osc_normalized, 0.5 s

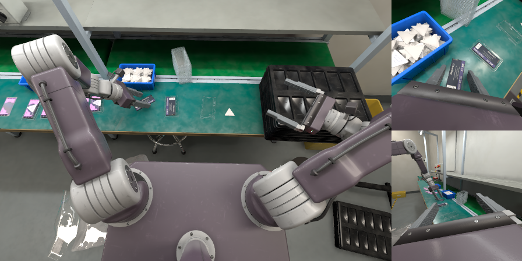R 376 -263 229, 54 84 -7, 82 -50 27, 110. L 496 249 23, 34 -46 -82, -80 -60 0, 62. Camera 3 1 755, 43 1 -90, 2 -100 0

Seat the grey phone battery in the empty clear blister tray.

[-0.002, 0.000, 0.001, 0.000, 0.000, 0.000, -1.00, 0.000, 0.000, -0.029, 0.000, 0.000, 0.000, -0.13]
